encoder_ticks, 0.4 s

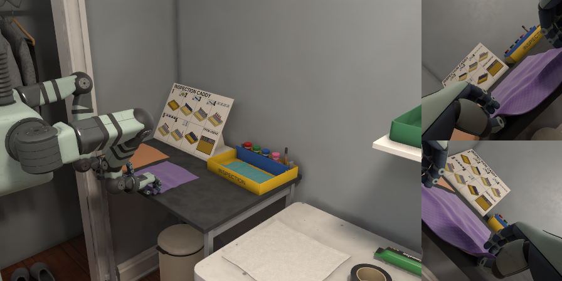R joints 93 -3 39 106 53 77 20, 499 -14 21, 50 14 -85, 86 7 51, 15, tips 13 26 104, 18 53 105, 3 54 105, -10 52 102. L joints 102 5 15 118 17 84 8, 491 149 22, 52 -9 -85, -86 -5 -51, 15, tips 13 -26 104, 17 -53 105, 3 -54 105, -10 -52 102. Torso joints 780. Base. Camera -185 -1155 757, 60 70 -38, 76 -65 0
3104,2014,2497,3249,2653,2925,2272,15,13,26,104,18,53,105,3,54,105,-10,52,102,3205,2100,2216,3391,2245,3001,2139,15,13,-26,104,17,-53,105,3,-54,105,-10,-52,102,780,0,0,2048

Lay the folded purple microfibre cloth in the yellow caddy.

3098,2023,2509,3255,2665,2933,2269,12,13,27,104,18,50,105,3,51,105,-10,49,102,3207,2104,2218,3398,2246,3006,2136,10,13,-29,104,17,-50,105,3,-51,105,-10,-49,102,780,0,0,2048
